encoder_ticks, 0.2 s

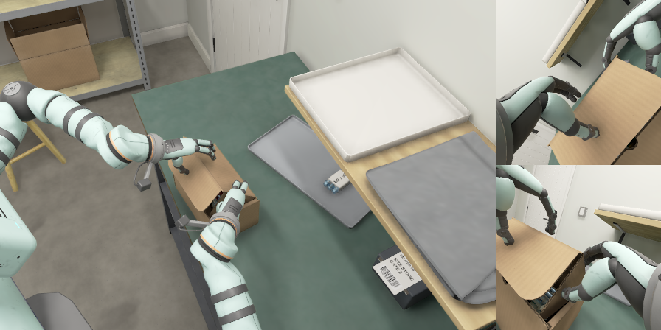R joints 65 48 -38 115 49 -64 90, 593 -35 988, 32 57 -75, 89 10 45, 49, tips 11 9 104, 18 71 105, 4 70 106. L joints 101 61 -71 117 64 -76 92, 591 67 1025, 41 -7 -91, -85 33 -41, 60, tips 13 -2 105, 18 -75 106, 4 -75 106. Torso joints 165. Base. Camera 197 -520 1856, 44 47 -77, 74 -68 1
2786,2591,1612,3360,2608,1318,3076,49,11,9,104,18,71,105,4,70,106,3199,2743,1239,3378,2775,1178,3094,60,13,-2,105,18,-75,106,4,-75,106,165,0,0,2048

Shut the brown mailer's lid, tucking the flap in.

2786,2595,1614,3362,2612,1318,3076,48,12,9,104,17,69,105,4,69,105,3174,2725,1233,3352,2735,1202,3085,59,13,-3,105,18,-75,106,4,-75,106,165,0,0,2048
